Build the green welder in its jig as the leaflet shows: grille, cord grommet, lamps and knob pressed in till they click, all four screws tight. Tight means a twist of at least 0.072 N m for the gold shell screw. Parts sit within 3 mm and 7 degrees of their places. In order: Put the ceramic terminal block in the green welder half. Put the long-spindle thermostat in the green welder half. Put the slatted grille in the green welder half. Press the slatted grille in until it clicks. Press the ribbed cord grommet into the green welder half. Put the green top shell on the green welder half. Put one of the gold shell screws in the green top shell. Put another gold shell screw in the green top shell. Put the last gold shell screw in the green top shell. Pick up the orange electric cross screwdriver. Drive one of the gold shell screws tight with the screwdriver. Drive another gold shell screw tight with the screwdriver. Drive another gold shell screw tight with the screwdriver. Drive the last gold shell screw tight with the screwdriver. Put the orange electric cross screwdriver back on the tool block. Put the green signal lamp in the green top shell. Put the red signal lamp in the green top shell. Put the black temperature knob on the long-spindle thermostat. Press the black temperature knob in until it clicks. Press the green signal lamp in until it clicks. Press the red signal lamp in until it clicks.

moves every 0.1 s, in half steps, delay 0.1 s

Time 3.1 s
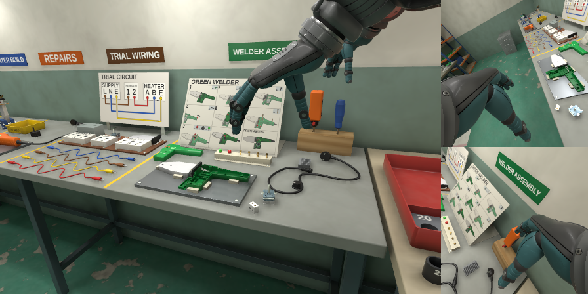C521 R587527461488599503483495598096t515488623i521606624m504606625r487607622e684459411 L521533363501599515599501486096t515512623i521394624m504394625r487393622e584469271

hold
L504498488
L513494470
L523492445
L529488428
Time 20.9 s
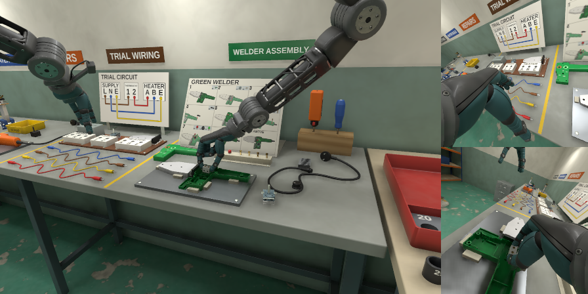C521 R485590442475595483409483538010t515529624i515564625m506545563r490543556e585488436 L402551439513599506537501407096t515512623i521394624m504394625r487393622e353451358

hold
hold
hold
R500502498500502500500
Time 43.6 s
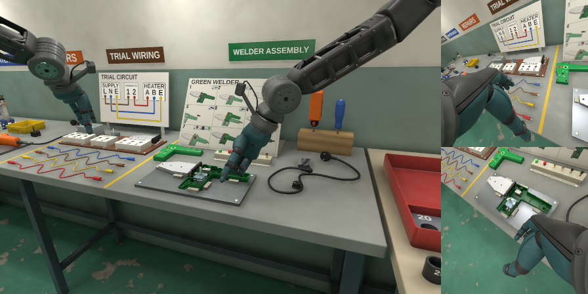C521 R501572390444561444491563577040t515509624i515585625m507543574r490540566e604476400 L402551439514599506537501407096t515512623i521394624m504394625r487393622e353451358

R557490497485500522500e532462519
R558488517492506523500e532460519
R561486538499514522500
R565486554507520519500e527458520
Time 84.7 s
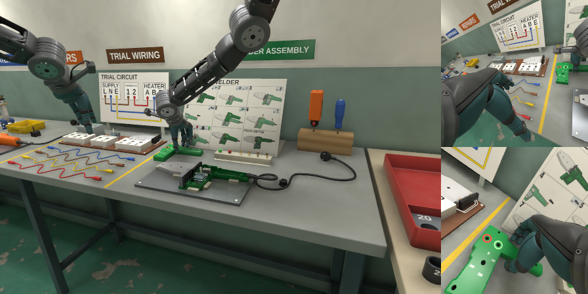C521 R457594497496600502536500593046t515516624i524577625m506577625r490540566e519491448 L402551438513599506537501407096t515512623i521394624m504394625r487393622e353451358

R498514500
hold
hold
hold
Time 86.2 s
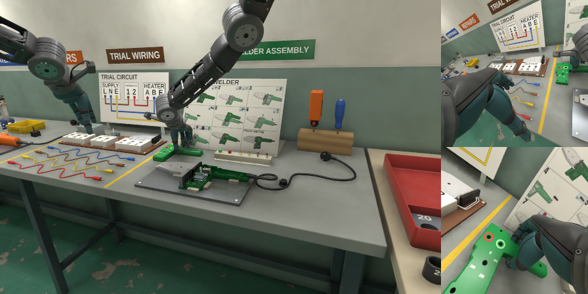C521 R456596497496600502536499593033t515523624i524572625m506570625r490540564e514490446 L402551439514599506537501407096t515512623i521394624m504394625r487393622e353451358

R500492500t502525493i499487497m499487496r500500497
R500474500
R507454493r500500497
R518442474
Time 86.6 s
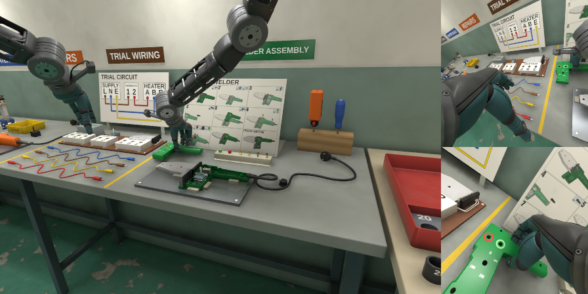C521 R457593497496600502536499593032t515523624i524571625m506570625r490540561e517491447 L402551438514599506537501407096t515512623i521394624m504394625r487393622e353451358

R534440453r500501497
R547448430500502502500e596512505
R555458417e590510495
R558468410r500501499e583510484
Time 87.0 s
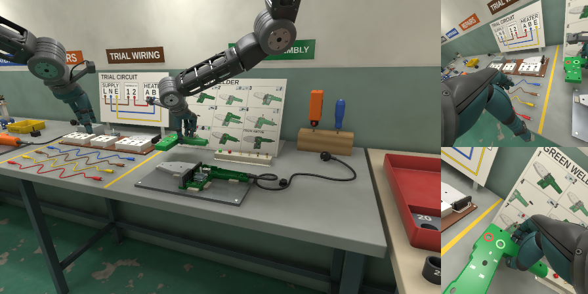C521 R464581486495600503537500593032t515523624i524571625m506570625r490541557e536494450 L402551439514599506537501407096t515512623i521394624m504394625r487393622e353451358

R561476408e574510477
R561482408e569508474
R561484408500502500500e563506471
R561488408e559504469
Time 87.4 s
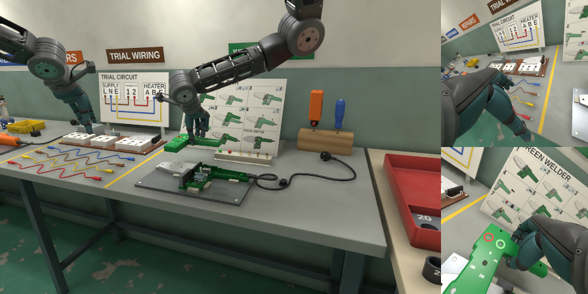C521 R477576466495600503537500593032t515523624i524571625m506570625r490542557e553495446 L402551439514599506537501407096t515512623i521394624m504394625r487393622e353451358

R563494408e554502466
R563498408500502500500r500501499e550500463
R558508414e542500464
R550522425e529502466
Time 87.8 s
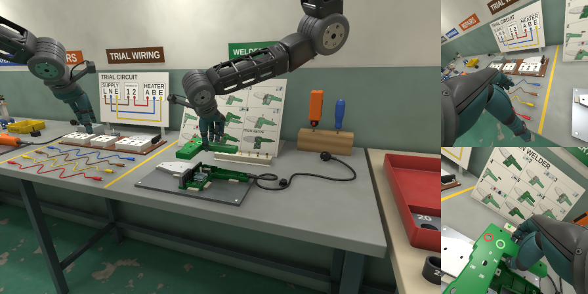C521 R490574446494600503539499592032t515523624i524571625m506570625r490543556e565496438 L402551439514599506537501407096t515512623i521394624m504394625r487393622e353451359

R536534447
R516538474
R505530495
R500516502
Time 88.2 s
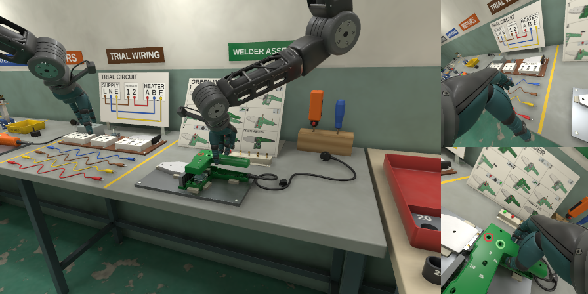C521 R496581437495600503539499592032t515523624i524571625m506570625r490543556e569497432 L402551438514599506537501407096t515512623i521394624m504394625r487393622e353451358

hold
hold
hold
R498506500
R498514500498498498500
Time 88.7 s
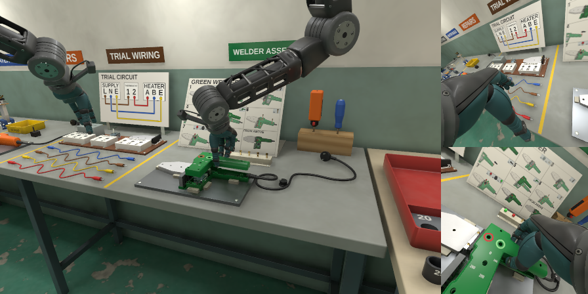C521 R496583437495600503539499592032t515523624i524571625m506570625r490543556e569497432 L402551439514599506537501407096t515512623i521394624m504394625r487393622e353451358

R498520500
R500518502
R500512500
hold
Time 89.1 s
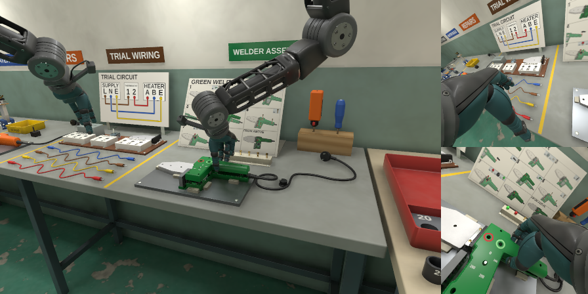C521 R496586437496600502538500593032t515523624i524571625m506570625r490543556e567498431 L402551439514599506537501407096t515512623i521394624m504394625r487393622e353451358

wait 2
R500502502
R502506502
R502506500
R502506498
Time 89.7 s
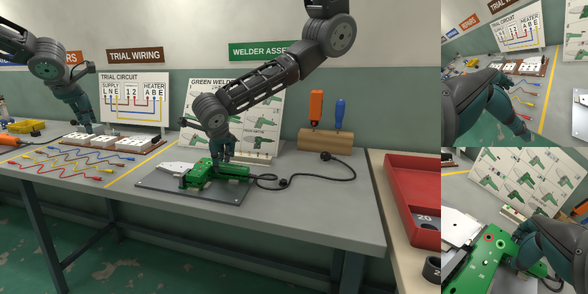C521 R496587437496600502538500593032t515523624i524571625m506570625r490543556e567498431 L402551439514599506537501407096t515512623i521394624m504394625r487393622e353451358

R500506498
R500508500
R500510500
R500512500e493502505
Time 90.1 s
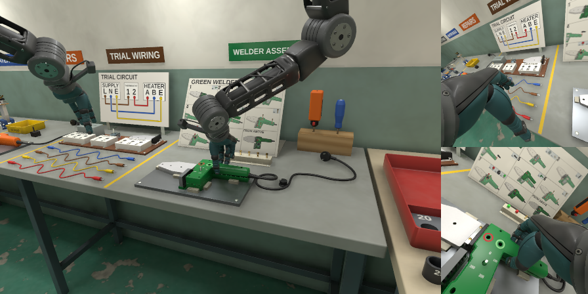C521 R496589437496600502538500593032t515523624i524571625m506570625r490543556e566498431 L402551439514599506537501407096t515512623i521394624m504394625r487393622e353451358

hold
R500508500500498500500
R500504500
R500498500500500500500
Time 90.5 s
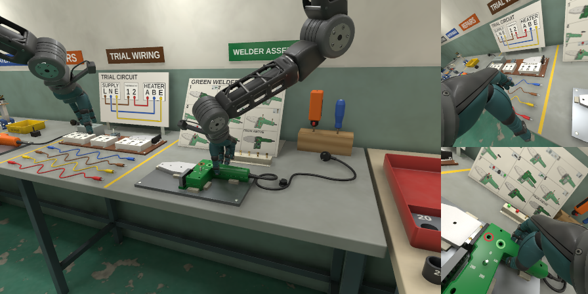C521 R496589437495600502537500593032t515523624i524571625m506570625r490543556e566498432 L402552439514599506537501407096t515512623i521394624m504394625r487393622e353451358

hold
R500500500
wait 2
Rt502513497i499494499m500494498
Rt501500500i500499500m500499500
Rt500498500i500502500m500502500
Rt500496500i500504500m500504500
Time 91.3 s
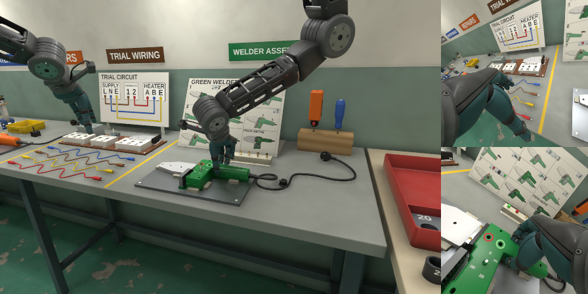C521 R496589437495600502537500593034t515522624i524571625m506570625r490543556e566498432 L402551439514599506537501407096t515512623i521394624m504394625r487393622e353451359

Rt500496500i500506500m500506500r500499502
Ri500504500r500498506
Ri500501500r500497507
Rr500498506
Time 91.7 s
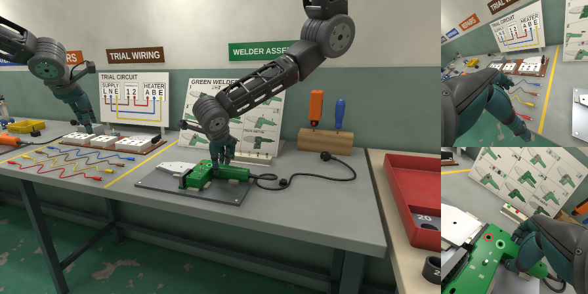C521 R496589437495600502537500593044t515518624i524577625m506576625r490542558e566498432 L402551439514599506537501407096t515512623i521394624m504394625r487393622e353451359

R500492500r500499504
R502476498r500500503
R502466498
R502466500
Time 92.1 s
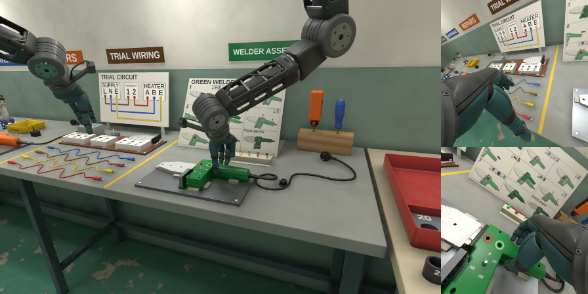C521 R496586437495600502537500593045t515517624i524576625m506577625r490540565e567498432 L402551439514599506537501407096t515512623i521394624m504394625r487393622e353451359

R502476500
R500488500
hold
hold
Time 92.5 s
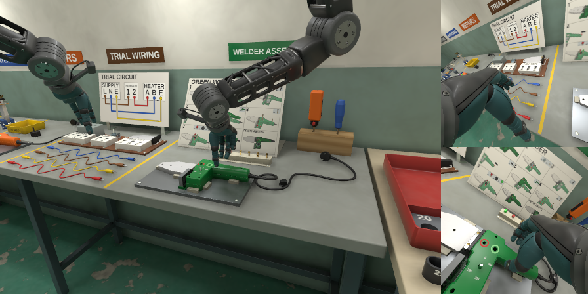C521 R496581437495600502537500593045t515517624i524576625m506577625r490540566e569497432 L402551439514599506537501407096t515512623i521394624m504394625r487393622e353451359

hold
R513486508t500512500i500488500m500488500
R530470519500500498500e532482519
R553466534t500512500i500489500m500489500e550470528
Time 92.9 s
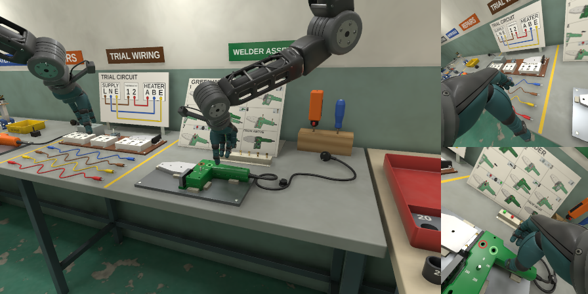C521 R498579438495600502537500593032t515523625i524570626m506570626r490540566e570496433 L401551438513599506537501407096t515512623i521394624m504394625r487393622e353451359

R569472549500500498500t500504500e565460528
R584482557499500496500i500499500m500499500e571452523
R588490562t500503499i499498499m500497499r500500499e570448521
R590500562501500496500t499500500i500499500m500499500r500500501e564448516
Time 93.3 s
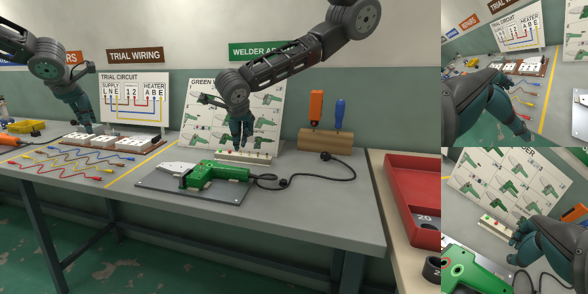C521 R513574449498600502537499593018t515530624i524563625m506563626r490540566e583488438 L402551439514599506537501407096t515512623i521394624m504394625r487393622e353451359

R588510560t500503499i500498500m500498499r500500499e555450512
R579524554501500496500r500501498
R565534548t500500501i500501500m500501500r500500501
R542540531500502498500t500499501i500501500r500500501
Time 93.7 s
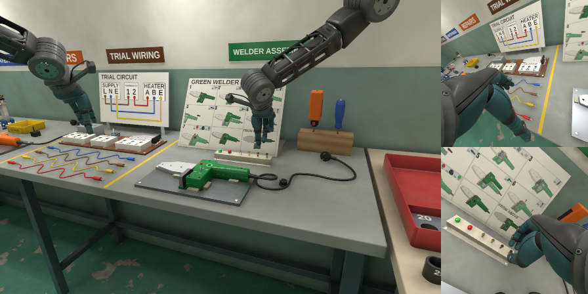C521 R531577461500600502537498593013t515533624i524561625m506561625r490541564e595478441 L402551439514599506537501407096t515512623i521394624m504394625r487393622e353451358

R524536516
R507522505
hold
hold
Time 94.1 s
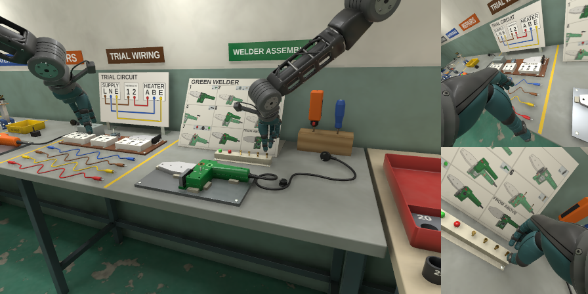C521 R536583464501600502538498592016t515531625i524562625m506563625r490540566e595478440 L402551439514599506537501407096t515512623i521394624m504394625r487393622e353451358

hold
R500510500
R500522500
R500526500
R500524502
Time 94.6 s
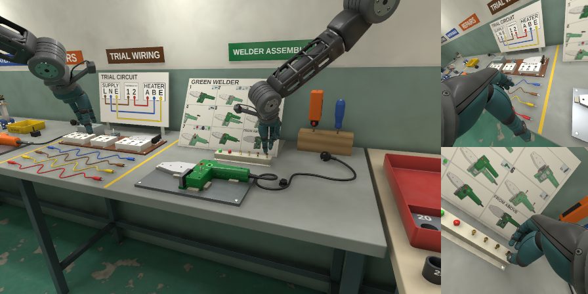C521 R536585464501600502538497592016t515531625i524562625m506563625r490540566e594479440 L402551439514599506537501407096t515512623i521394624m504394625r487393622e353451358

R500516502e489506506
R500510500
hold
R500502498
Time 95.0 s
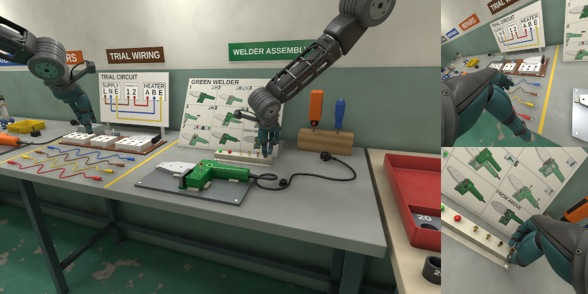C521 R536589464501600503538497592016t515531625i524562625m506563625r490540566e592480441 L402551439513599506537501407096t515512623i521394624m504394625r487393622e353451358

hold
hold
Rt500506500i500495500m500495500
hold
Ri500495500m500495500
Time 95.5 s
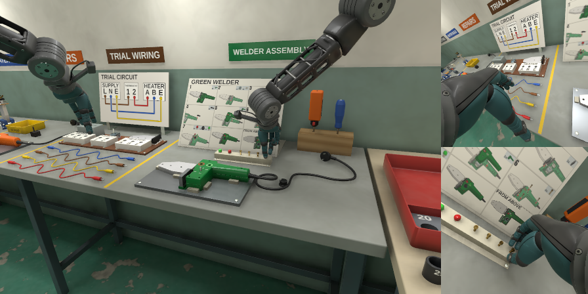C521 R536589464501600503538497592014t515533625i524561625m506562625r490540566e592480441 L402551439514599506537501407096t515512623i521394624m504394625r487393622e353451358

Rt500503499i500499500m500499500
R500498500t500505498i500498499m500498499r500500498
R500486500t500502499r501500500
R500472500t500503499r500500499
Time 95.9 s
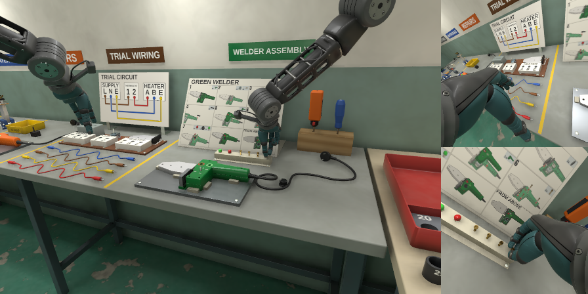C521 R536589464501600502538497592003t515539624i524557625m506557625r490540565e592480441 L402551439514599506537501407096t515512623i521394624m504394625r487393622e353451358

R498462500t500502500r500500498
R490456497
R467450489r500500497
R444448479r500501498e487508508
